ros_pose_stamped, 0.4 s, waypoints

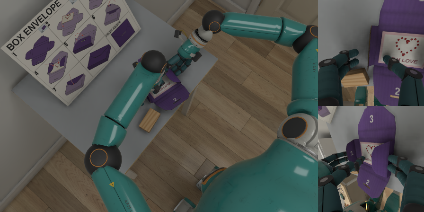R 516 -195 855, 12 67 -73, -10 -72 -68, 73, tips 0 -46 145, 12 44 146, -12 44 147. L 515 -81 826, 3 13 -99, -13 -98 -13, 52, tips 0 35 145, 12 -34 147, -12 -35 147. Base. Camera 258 115 1748, 21 -21 -96, -70 -71 0
right_pose: {position: {x: 0.5158, y: -0.1954, z: 0.8548}, orientation: {x: -0.928, y: 0.069, z: -0.035, w: 0.365}}
right_gripper: {position: 0.0728}
right_thumb: {thumb_x: 0.0000, thumb_y: -0.0455, thumb_z: 0.1454}
right_index: {index_x: 0.0115, index_y: 0.0444, index_z: 0.1465}
right_middle: {middle_x: -0.0115, middle_y: 0.0445, middle_z: 0.1468}
left_pose: {position: {x: 0.5148, y: -0.0808, z: 0.8257}, orientation: {x: -0.996, y: 0.065, z: -0.009, w: 0.067}}
left_gripper: {position: 0.0524}
left_thumb: {thumb_x: 0.0000, thumb_y: 0.0350, thumb_z: 0.1455}
left_index: {index_x: 0.0115, index_y: -0.0345, index_z: 0.1466}
left_middle: {middle_x: -0.0115, middle_y: -0.0346, middle_z: 0.1466}
base: {forward: 0.0000, left: 0.0000, turn_left: 0.000}

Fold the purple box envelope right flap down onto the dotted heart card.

right_pose: {position: {x: 0.5206, y: -0.2019, z: 0.8579}, orientation: {x: -0.927, y: 0.075, z: -0.032, w: 0.367}}
right_gripper: {position: 0.0721}
right_thumb: {thumb_x: 0.0000, thumb_y: -0.0451, thumb_z: 0.1453}
right_index: {index_x: 0.0115, index_y: 0.0445, index_z: 0.1466}
right_middle: {middle_x: -0.0115, middle_y: 0.0439, middle_z: 0.1469}
left_pose: {position: {x: 0.5146, y: -0.0805, z: 0.8204}, orientation: {x: -0.995, y: 0.064, z: -0.008, w: 0.072}}
left_gripper: {position: 0.0581}
left_thumb: {thumb_x: 0.0000, thumb_y: 0.0402, thumb_z: 0.1464}
left_index: {index_x: 0.0115, index_y: -0.0347, index_z: 0.1467}
